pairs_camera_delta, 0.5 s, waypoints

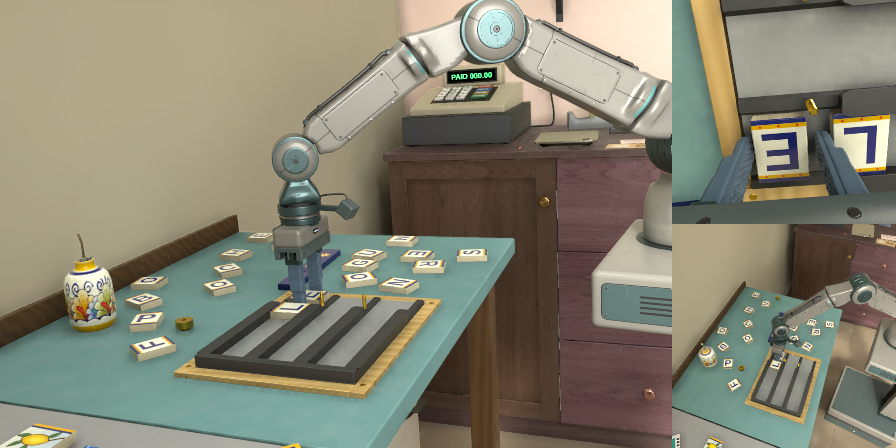R -45 114 1202, 9 97 23, -39 24 -89, 51. Base. Camera 398, -8 -97 -22

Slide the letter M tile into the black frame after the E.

position x=-21 y=+13 z=-48 rotation rx=+0.0 ry=+0.0 rz=+0.0 grip=-3 | base forward=+0 left=+0 turn_left=+0.0
